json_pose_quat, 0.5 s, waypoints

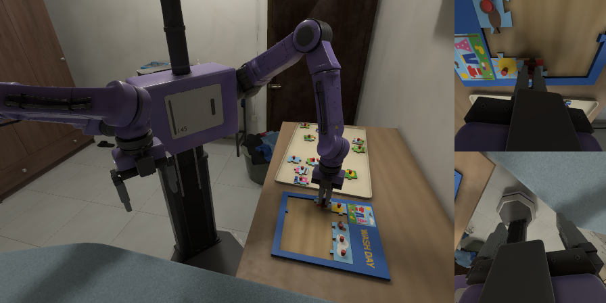R 382 -248 295, 0 0 -100, 0 -100 0, 94. L 447 295 41, 0 0 -100, -88 -47 0, 11. Base. Camera 858 -318 649, -75 43 -50, 53 84 -7
{"right": {"position": [0.382, -0.248, 0.295], "rotation": [0.000, -1.000, 0.001, 0.000], "gripper": 0.094}, "left": {"position": [0.447, 0.295, 0.041], "rotation": [0.001, -0.857, 0.515, -0.001], "gripper": 0.011}, "base": [0.000, 0.000, 0.000]}

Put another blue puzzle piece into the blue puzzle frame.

{"left": {"position": [0.446, 0.296, 0.028], "gripper": 0.000}}
